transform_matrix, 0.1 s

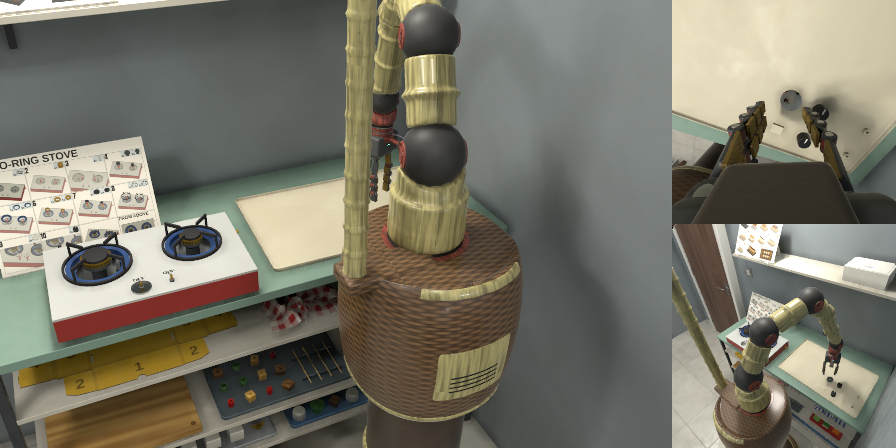R 542 -157 104, -1 1 -100, 42 -91 -2, 60. Base. Camera -942 639 1079, 76 -34 -55, -40 -92 1
matrix: 0.909 0.418 -0.014 0.542 0.418 -0.908 0.015 -0.157 -0.006 -0.019 -1.000 0.104; gripper: 0.060
base: 0.000 0.000 0.000

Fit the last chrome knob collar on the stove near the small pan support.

matrix: 0.909 0.417 -0.010 0.547 0.417 -0.909 0.006 -0.172 -0.006 -0.010 -1.000 0.087
